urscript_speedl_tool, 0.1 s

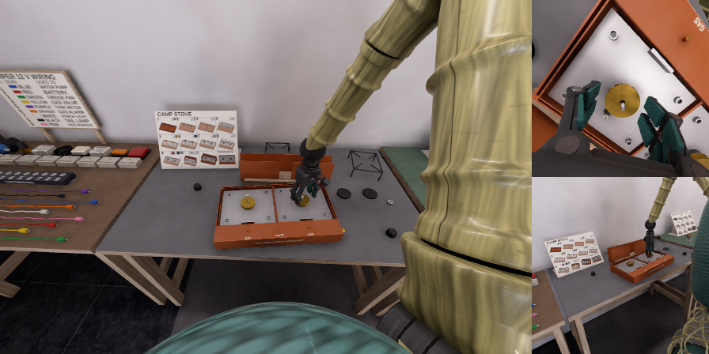R 156 599 538, 0 100 0, -87 0 -50, 72. Base. Head -18 43. Camera 693, 0 68 74, 100 0 0

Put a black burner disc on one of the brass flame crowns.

speedl(in_tool([0.017, -0.175, -0.115, 0.00, -0.01, 0.04]), a=5)
rq_move(77)
set_base([0.000, 0.000, 0.00])
set_head([0.00, 0.00])
